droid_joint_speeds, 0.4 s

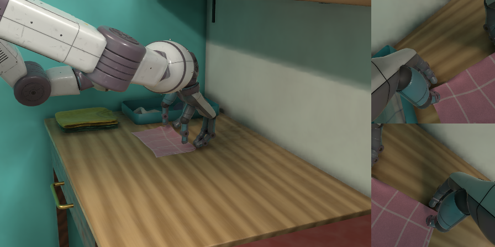R joints 74 -1 -84 54 47 -69 57, 754 199 31, -31 -3 -95, 95 6 -31, 24, tips 22 36 153, 30 80 154, 6 80 154. L joints 39 21 -2 75 19 -84 -1, 744 404 32, -30 -1 -95, -95 -6 30, 23, tips 22 -36 153, 30 -80 154, 6 -80 154. Torso joints 552. Base. Camera 288 -1158 543, 30 91 -30, 95 -31 1

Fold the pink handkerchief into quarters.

[0.00, -0.01, 0.00, -0.02, 0.00, 0.01, -0.01, 0.81, 0.000, 0.000, 0.000, 0.000, 0.000, 0.000, 0.000, 0.000, 0.000, 0.01, 0.00, 0.00, -0.02, 0.00, 0.01, 0.00, 0.81, 0.000, 0.000, 0.000, 0.000, 0.000, 0.000, 0.000, 0.000, 0.000, 0.000, 0.000, 0.000, 0.000]
